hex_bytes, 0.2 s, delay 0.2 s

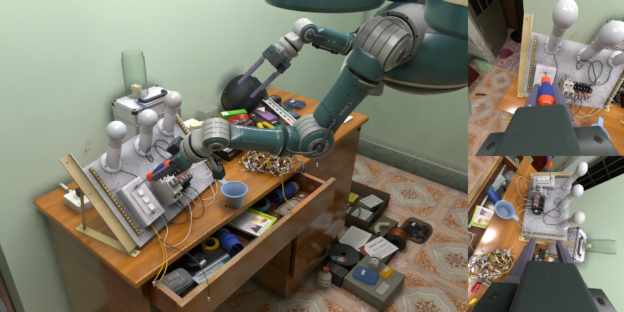R 42 478 1196, -70 69 -15, -69 -63 35, 42. L -183 580 898, -64 67 39, 32 -23 92, 25. Camera 909, 0 51 86, 100 0 0

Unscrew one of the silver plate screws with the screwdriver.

80080080080080080078480B80A7FB8137D6CF5FFF
